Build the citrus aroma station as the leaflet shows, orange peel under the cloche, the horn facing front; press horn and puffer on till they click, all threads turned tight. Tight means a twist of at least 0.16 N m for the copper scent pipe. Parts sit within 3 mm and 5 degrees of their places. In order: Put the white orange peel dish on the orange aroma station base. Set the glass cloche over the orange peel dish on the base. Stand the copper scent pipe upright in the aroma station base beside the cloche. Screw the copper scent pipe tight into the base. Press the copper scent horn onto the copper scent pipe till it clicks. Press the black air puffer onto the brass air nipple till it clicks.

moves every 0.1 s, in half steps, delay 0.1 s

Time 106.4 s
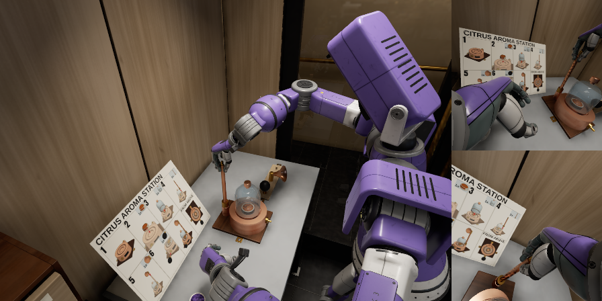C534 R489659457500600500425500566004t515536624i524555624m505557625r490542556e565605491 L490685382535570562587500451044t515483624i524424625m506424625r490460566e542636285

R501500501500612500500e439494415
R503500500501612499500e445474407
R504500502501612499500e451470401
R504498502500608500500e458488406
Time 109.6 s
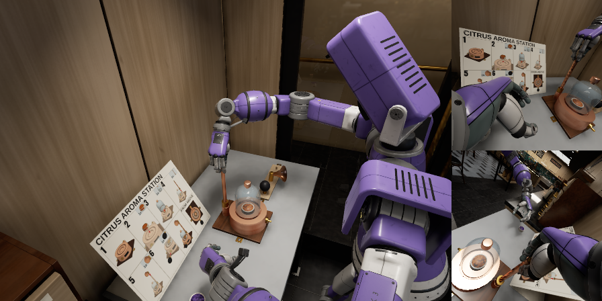C534 R489659458499600500471500404008t516533625i524556626m506557626r490540566e565615492 L490685382535570562587500451044t515483624i524424625m506424625r490460566e541636285

Rr500500497
R499500499501528499500r500500497
R499500499501572499500t501519493i498491497m500492497r500500497
R500500500500598500500t502522492m499491496r500500497
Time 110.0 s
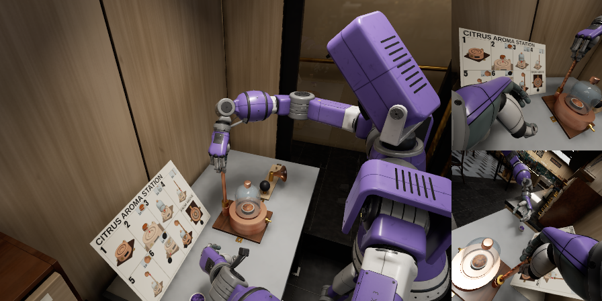C534 R489659458500600501466501406005t515536624i524555625m506557625r490540561e566615493 L490685382535570562587500451044t515483624i524424625m506424625r490460566e541636285

R500500500497600503500r500501497
R499500499497592503500i497491496e536462524
R499500499499590501500r500501498
R499500499500588500500e503476500
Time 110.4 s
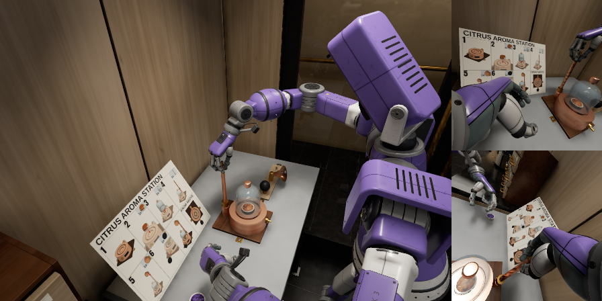C534 R489659458500600501414500448005t515537624i524555625m505557625r490541558e576610502 L490685382535570562587500451044t515483624i524424625m506424625r490460566e541636285

R499500499500594500500
R497500500499602501500t503520492i498490496r500501499
R499500501499608501500
R499500501500614500500e439486447
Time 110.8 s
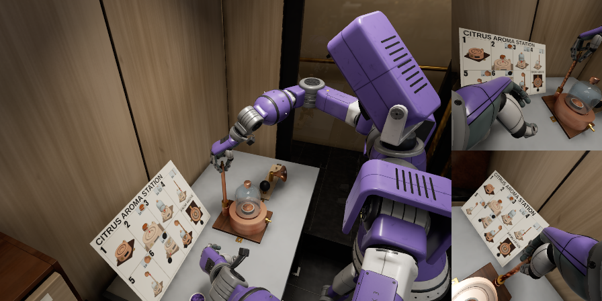C534 R489659457500600500401500512005t514537624i524556625m505558625r490542556e574606500 L490685382535570562587500451044t515483624i524424625m506424625r490460566e541636285

R499500501501614499500
R499500501503616500500
R500500503501616499500e429504419
R500500503501614499500e436492415
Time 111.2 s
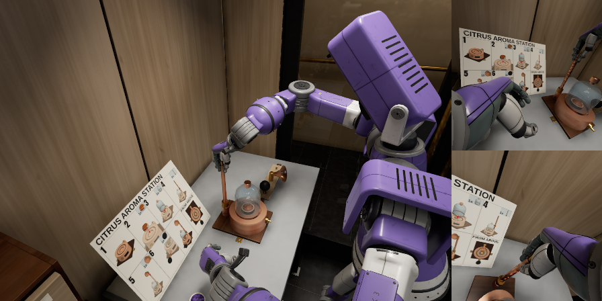C534 R489659457499600500440500580005t514537624i524555625m505558625r490543556e561605487 L490685382535570562587500451044t515483624i524424625m506424625r490460566e542636285

R503500503501616499500e442474404
R503500503501614499500e451470401
R503498503500612500500e458486403
R504498502500598500500
